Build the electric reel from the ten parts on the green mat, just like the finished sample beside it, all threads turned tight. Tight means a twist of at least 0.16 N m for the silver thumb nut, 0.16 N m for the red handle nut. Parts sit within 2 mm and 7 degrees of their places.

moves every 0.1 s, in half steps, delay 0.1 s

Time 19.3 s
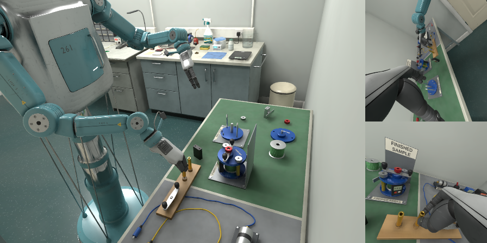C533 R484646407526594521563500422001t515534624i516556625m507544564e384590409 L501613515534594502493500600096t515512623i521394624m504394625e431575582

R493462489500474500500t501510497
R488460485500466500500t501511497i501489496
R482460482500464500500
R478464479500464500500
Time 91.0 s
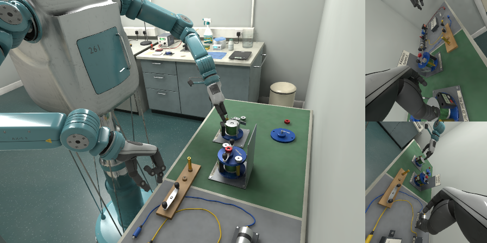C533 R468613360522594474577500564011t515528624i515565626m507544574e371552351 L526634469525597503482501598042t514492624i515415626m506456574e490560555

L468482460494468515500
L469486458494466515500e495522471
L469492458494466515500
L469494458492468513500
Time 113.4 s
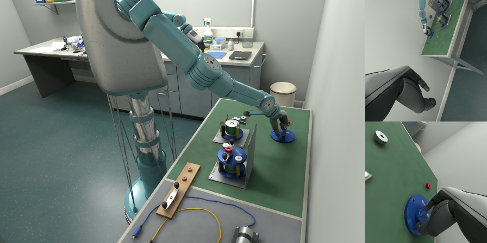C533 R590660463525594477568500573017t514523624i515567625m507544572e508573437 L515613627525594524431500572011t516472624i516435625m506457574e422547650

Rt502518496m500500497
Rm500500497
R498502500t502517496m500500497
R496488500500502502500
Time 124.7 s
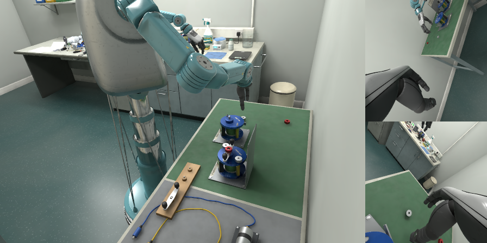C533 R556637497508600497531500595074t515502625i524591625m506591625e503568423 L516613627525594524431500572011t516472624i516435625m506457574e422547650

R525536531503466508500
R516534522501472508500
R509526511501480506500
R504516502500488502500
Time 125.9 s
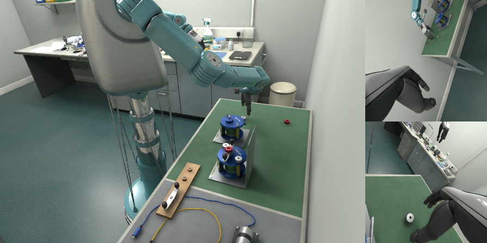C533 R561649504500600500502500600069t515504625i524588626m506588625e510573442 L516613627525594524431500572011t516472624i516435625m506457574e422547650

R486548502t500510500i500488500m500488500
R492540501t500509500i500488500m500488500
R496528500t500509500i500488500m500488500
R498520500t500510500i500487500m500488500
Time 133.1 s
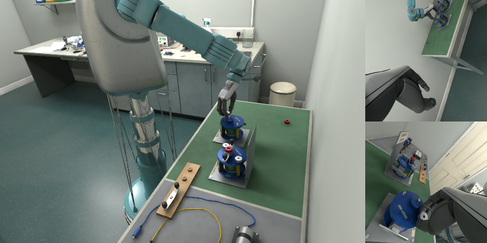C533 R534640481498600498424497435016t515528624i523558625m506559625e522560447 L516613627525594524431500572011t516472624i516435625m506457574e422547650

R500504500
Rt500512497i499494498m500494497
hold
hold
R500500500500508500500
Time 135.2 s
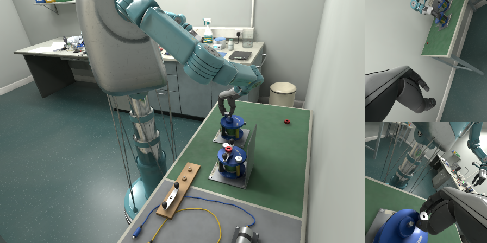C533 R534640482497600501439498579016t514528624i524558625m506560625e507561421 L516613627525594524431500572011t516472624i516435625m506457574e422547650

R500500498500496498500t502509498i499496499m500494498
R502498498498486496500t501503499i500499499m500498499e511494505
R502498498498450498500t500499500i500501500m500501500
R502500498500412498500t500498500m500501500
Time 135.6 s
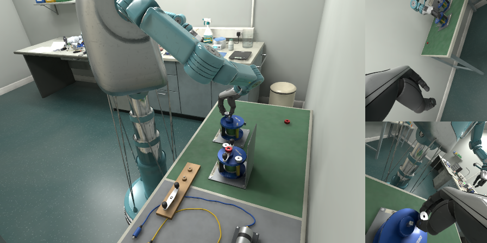C533 R534640482499600501436499577017t515528624i524559625m507560625e508560422 L515613627525594524431500572011t516472624i516435625m506457574e422547650

R502500498500394500500t499498500i500501500m500502500
R500498500498392500500t499497500i500501500m500502500
R500498500498392498500t500496500i500503499m500504499e537494567
R502498500500392498500t500498500
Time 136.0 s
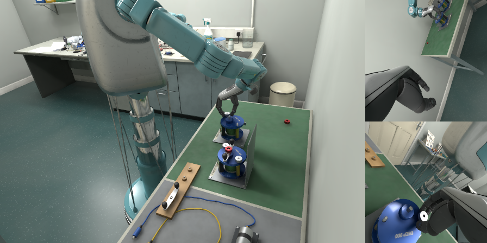C533 R534640482499600500401499517022t515526624i524562626m507563626e516562436 L516613627525594524431500572011t516472624i516435625m506457574e422547650

R502500500500392500500t500501500i500503500m500503500
R500500502500400500500i500504500m500503500
R500500502500438500500
R500500502500478500500i500502500m500501500
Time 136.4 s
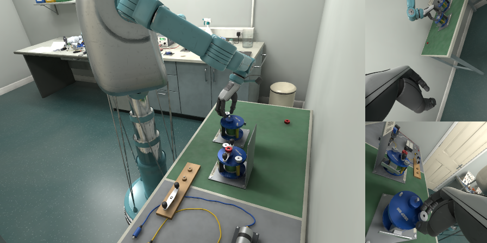C533 R534640481500600500418500443026t515525624i524565625m507567625e521561446 L516613627525594524431500572011t516472624i516435625m506457574e422547650

hold
hold
Rt501503500i500499500m500498500
Rt501505500i500497500m500496500
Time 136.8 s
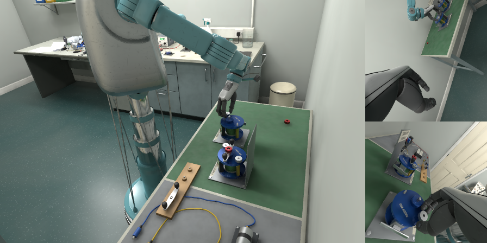C533 R534640482500600500424500435027t515525624i524567625m507568625e521561446 L516613627525594524431500572011t516472624i516435625m506457574e422547650

R500500500500504500500i500496500m500496500
R500502500500506500500t500504500m500495500
R500502500500510500500t500503500i500496500m500496500
R500502500500522500500t500501500i499500500m500499500
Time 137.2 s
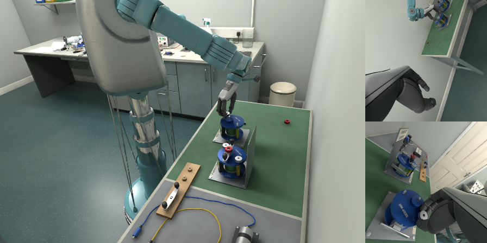C533 R534640482500600500422500437019t515530624i524564625m507563625e521561446 L516613627525594524431500572011t516472624i516435625m506457574e422547650

R500502500500554500500t501508498i499498499m499497498
R500500500500584500500t501514495i499495498m499494497
R500500498500600500500t502513496e483500456
R498500498500604500500t502513496i499494498
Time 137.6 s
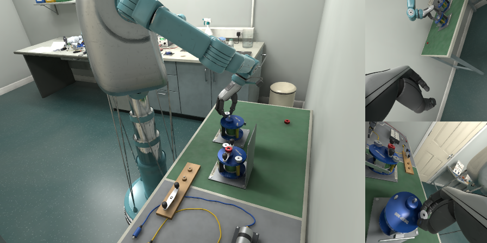C533 R534640482500600500402500478016t515532624i524563625m506562625e519562443 L516613627525594524431500572011t516472624i516435625m506457574e422547650

R498500500500604500500t503514496i499493498m500494498
R498500500500604500500
R498500500500604500500
R498500500502598500500m500495498e458484427
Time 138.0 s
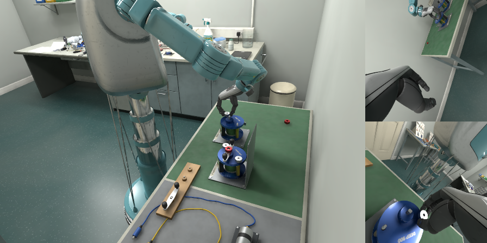C533 R535640482500600499414501552016t515531624i524563625m506561625e513562431 L516613627525594524431500572011t516472624i516435625m506457574e422547650

R498498500502562500500
hold
R498500502500504500500
hold
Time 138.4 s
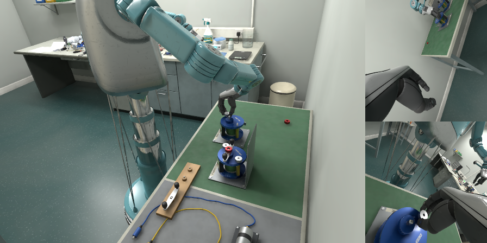C533 R535640482500600500439500579016t515531624i524563625m506562625e508560421 L516613627525594524431500572011t516472624i516435625m506457574e422547650

hold
R498498500500494500500t502511497i499495499m500496499
R498498500500484500500t501504499i500498499m500499499
R498500502500450500500t500499500i500501500m500501500
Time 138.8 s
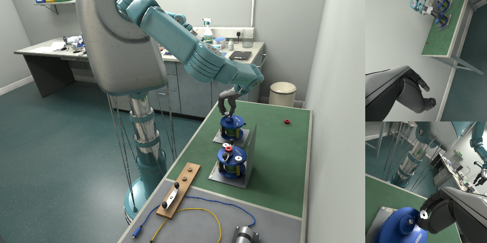C533 R535640482500600499437500578016t515531624i524563625m506562625e508560421 L516613627525594524431500572011t516472624i516435625m506457574e422547650

R498500502500414500500t500499500i500501500m500501500
R500498500500396500500t500499500i500502500m500502500
R500498502500390500500t499498500i500503500m500503500
R500498502500390500500i500501500
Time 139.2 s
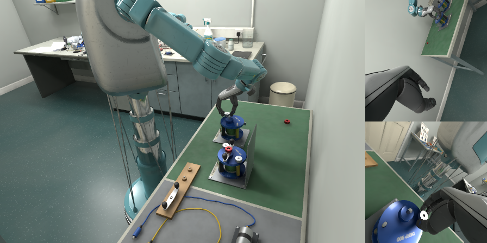C533 R534640482500600500404500528020t515529624i524564625m506564625e514562432 L516613627525594524431500572011t516472624i516435625m506457574e422547650

R500498500500390500500e531492560
R502500500498392500500
R502500500498400500500
R500500500500436500500t500499500i500501500m500501500
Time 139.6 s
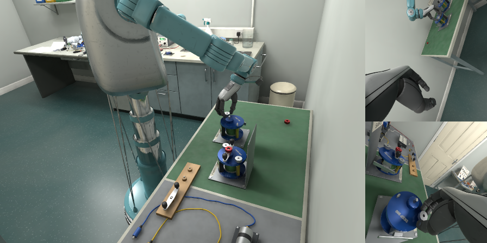C533 R534640482500600500413500451023t515527624i524565625m506566625e520561444 L516613627525594524431500572011t516472624i516435625m506457574e422547650

R500500500500476500500i500502500
Rm500502500
hold
Rt501503500i500499500m500498500
Rt501505500i500497500m500496500
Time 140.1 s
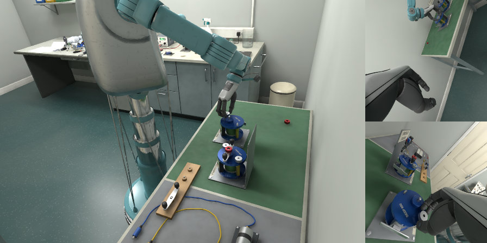C533 R534640482500600500424500435026t515527624i524567625m506568625e521561447 L516613627525594524431500572011t516472624i516435625m506457574e422547650

hold
R500500500500504500500t500501500i500497500m500496500
R500500500500506500500t500498500i500497500m500496500
R498502500500510500500i500497501m500501500
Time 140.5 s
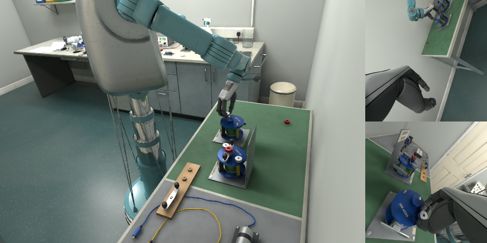C533 R534640482500600500423500436019t515530624i524564625m506564625e521561447 L516613627525594524431500572011t516472624i516435625m506457574e422547650

R500502500500522500500t500503499i500501500m500500499
R500502500500554500500t501509498i499499499m500497499
R500500500500584500500
R500500498500600500500i499497499m500496499
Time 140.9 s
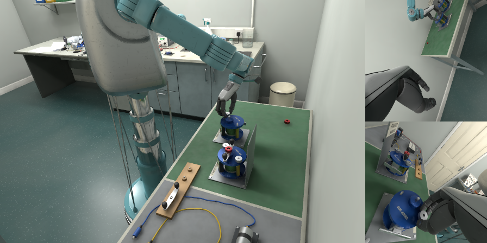C533 R534640482500600500412500453018t515530624i524563625m506563625e520562445 L516613627525594524431500572011t516472624i516435625m506457574e422547650

R500500498500604500500t502509498i499496499e478498443
R498500498500604500500t502510497i499495499m500496498
R498500498500604500500t502512497m500495498
R498500500500604500500t502514496i499494498m500494498
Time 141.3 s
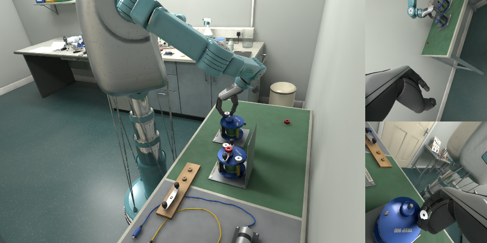C533 R534640482500600499403500525017t514531624i523563625m506562625e516562434 L516613627525594524431500572011t516472624i516435625m506457574e422547650

R498500500500598500500t503515496
R498500500502562500500
R498498500502524500500m499494497
Rm499493497
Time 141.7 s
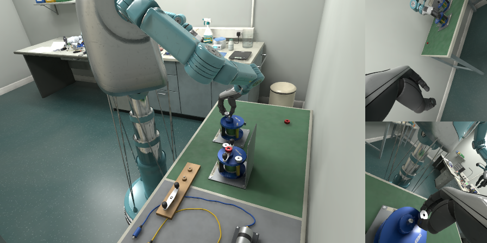C533 R534640482500600499438500578016t514531624i523563625m507562625e508561421 L515613627525594524431500572011t516472624i516435625m506457574e422547650

hold
Rt502511497i500495499m500495498
R498500500500496500500t501504499i500498499m500498499
R498498500500486500500t500499500i500501500m500501500
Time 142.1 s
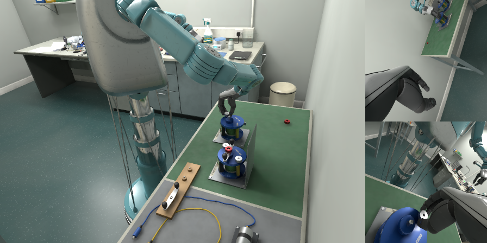C533 R534640482500600500439500579016t514531624i523563625m506561624e507561421 L516613627525594524431500572011t516472624i516435625m506457574e422547650

R498498500500450500500t500499500i500502500m500502500e526502535
R500500500500414500500t500499500i500502500m500502500
R502500502500396500500t500498500i500503500m500502500
R500500502500390500500i500502500m500502500
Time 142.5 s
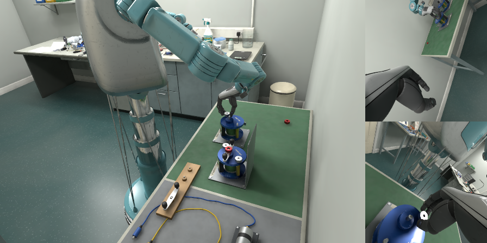C533 R534640481500600500416500554020t514529624i524565625m506564625e512562428 L516613627525594524431500572011t516472624i516435625m506457574e422547650

R500498500500390500500i499500500e537496569
R500498500498392500500i500499500
R502500500498392500500i500499500
R500500500500398500500t500499500i500501500m500501500
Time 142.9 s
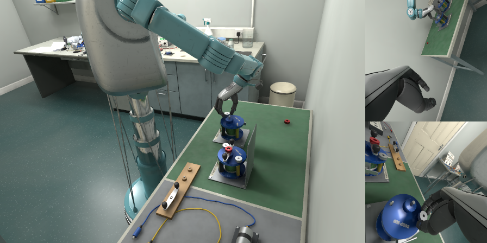C533 R534640482500600500402500478023t514527624i523566625m506566625e519562442 L516613627525594524431500572011t516472624i516435625m506457574e422547650

R500500500500436500500t501499500m500502500
R500500500
Rt501499500i500501500
R500500500500500500500
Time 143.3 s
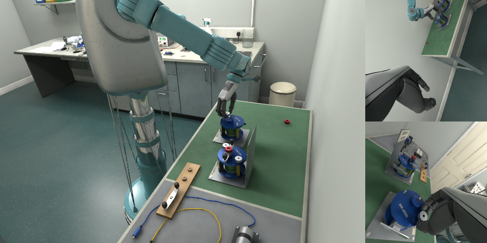C533 R534640482499600500424499435025t515527624i523567625m506567625e521561447 L515613627525594524431500572011t516472624i516435625m506457574e422547650

R500500502t500503500i501499500m501498500
Rt500505500i501497500m501496500
R500500500500502500500
R500502500500504500500t500504500i500497500m500496500
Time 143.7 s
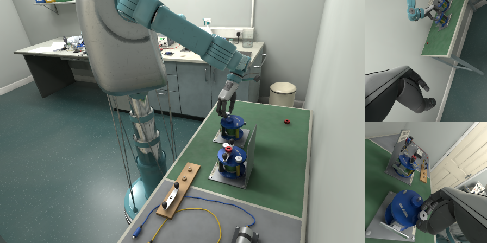C533 R534640482499600500424499435022t515528624i524566625m507566625e521561447 L516613627525594524431500572011t516472624i516435625m506457574e422547650

R500502498500506500500t500499500i500497501m500496501
R498502500500510500500i500497501m500501501
R500502500500522500500t500504499i499500500m500499499
R500502500500554498500t501511498i499498499m499497498
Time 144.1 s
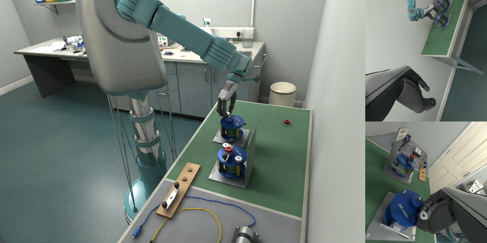C533 R534640482499600500421499438019t515528625i524563626m507563626e521561446 L516613627525594524431500572011t516472624i516435625m506457574e422547650

R500500498500584500500t501514496i499497498m499494497
R500500498500600500500t502512497i499496498e485500456
R498500498500604500500t502513496i499495498m500494498
R498500500500606500500t503514496i499494498
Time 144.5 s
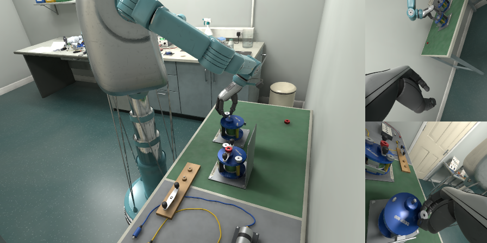C533 R534640482500600500401500487016t514531624i524563625m506562625e518562441 L516613627525594524431500572011t516472624i516435625m506457574e422547650

R498500500500604500500t503516495i499493498m500493498
R498500500500604500500
R498498500502598500500e458486429
R498498500502562500500
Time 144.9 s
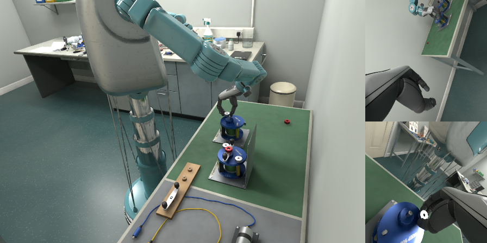C533 R534640482500600499420501559016t514532624i524563625m506562625e511562427 L516613627525594524431500572011t516472624i516435625m506457574e422547650

R498498500502524500500
hold
hold
hold
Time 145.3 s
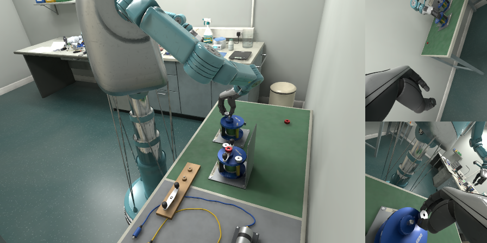C533 R534640481500600500439500580016t514532624i524563625m506562625e507560421 L516613627525594524431500572011t516472624i516435625m506457574e422547650

Rt502510497i499496499m500495498
R500500502500498500500t501505499i500498500m500498499
R498498502500494500500t500501500i500499500m500499500
R498498500500470500500t500499500i500501500m500501500
R500500500500430500500t500499500i500502500m500502500
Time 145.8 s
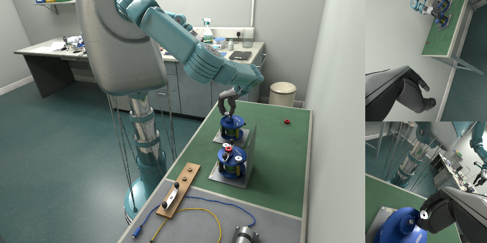C533 R534640482500600500438500578017t514530624i524563625m506562625e507560421 L516613627525594524431500572011t516472624i516435625m506457574e422547650

R500500500500402500500t500499500i500503500m500503500
R502498502498392500500t500498500i500503500m500503500
R500498502498392500500i500501500e540498571
R500500500498392500500t500498499
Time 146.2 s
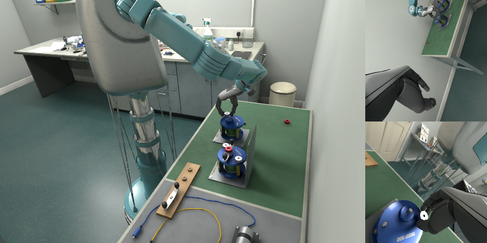C533 R534640482500600500404500527023t514528625i524566625m506566625e515563434 L516613627525594524431500572011t516472624i516435625m506457574e422547650

R502500498500392500500m500501500
R502500500500392500500i500501500m500501500
R500498500498416500500t501499500
R500498500498458500500
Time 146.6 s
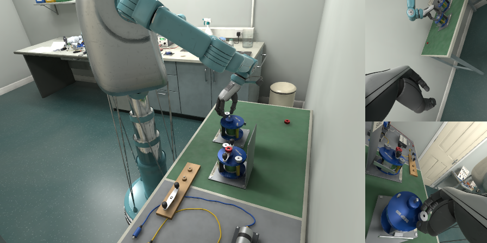C533 R534640482500600500413500450025t514526624i524566625m506567625e520562445 L516613627525594524431500572011t516472624i516435625m506457574e422547650

Ri500501500
hold
hold
Rt500504501i500496501m500495500
R500502500500502500500
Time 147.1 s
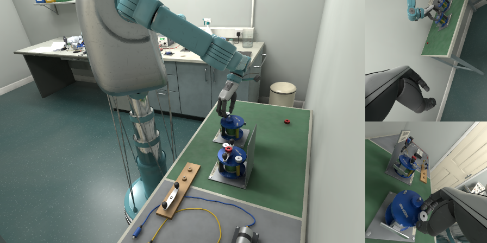C533 R534640481500600499424499435027t515526624i524568625m506568625e521561447 L516613627525594524431500572011t516472624i516435625m506457574e422547650

R500502500500504500500t500504500i500495500m500495500
R500502500500506500500t500503500m500499500
R500502500500510500500t500506498i499496498m500497498
R500502500500522500500t501510497i499495498m500495498
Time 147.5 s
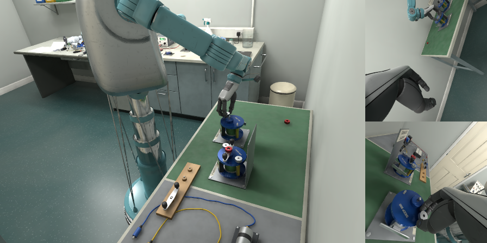C533 R534640482500600499423499437019t515529625i524563626m506563626e521562447 L516613627525594524431500572011t516472624i516435625m506457574e422547650

R498500500500554500500t501511496i499494498m500494497
R498500500500584500500e489500469
R500500500500600500500t501511497m499495498
R500500500500604500500
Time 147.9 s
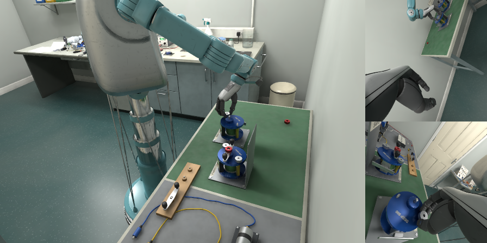C533 R534640482500600499405500469016t515530624i524561625m507562625e519562443 L516613627525594524431500572011t516472624i516435625m506457574e422547650

R500500500500604498500
R500500500500604498500
R500500500502604500500e460490427
R500500500502596500500
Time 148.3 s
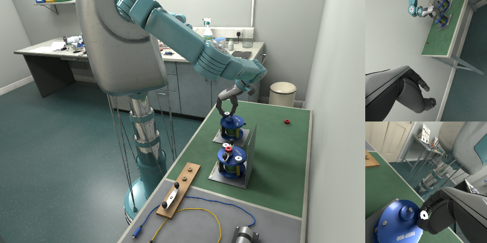C533 R534640482500600499410501544016t515531624i524561625m506562625e513563430 L516613627525594524431500572011t516472624i516435625m506457574e422547650

R500498500500560500500t502511497
R500498500500522500500
hold
hold
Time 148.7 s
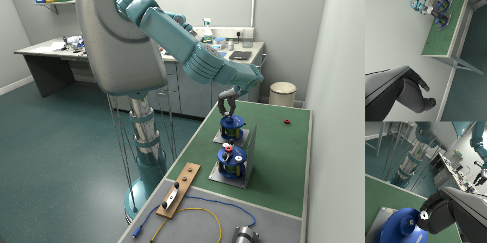C533 R534640481500600500439500579016t515531624i524561625m506562625e507561421 L515613627525594524431500572011t516472624i516435625m506457574e422547650

R500498500500496500500t501508498i499496499m500496499
R500498500500486500500t500503500i500499500m500499500
R500500502500450500500t500499500i500501500m500501500
R500500502500414500500t500499500i500501500
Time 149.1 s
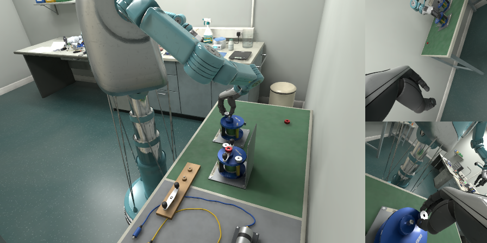C533 R534640481500600500436500577017t515530624i524562625m506562625e508561422 L516613627525594524431500572011t516472624i516435625m506457574e422547650

R500500500500396500500t500498500i500502500m500502500
R500498500500390500500t499498500i500502500m500503500
R500498500498390500500i500502500e539496569
R500500500498390500500
